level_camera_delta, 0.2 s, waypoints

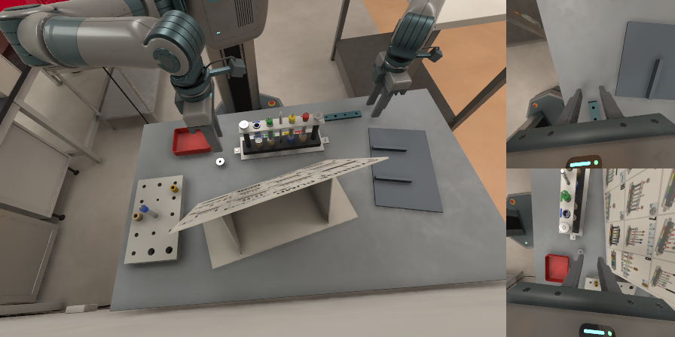R -141 473 331, 0 100 0, 7 0 -100, 34. L 337 632 537, 0 100 0, 7 0 -100, 42. Camera 659, -9 88 46, 99 10 0

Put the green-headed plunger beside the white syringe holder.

R559493540500500499500 L500500500500500500500
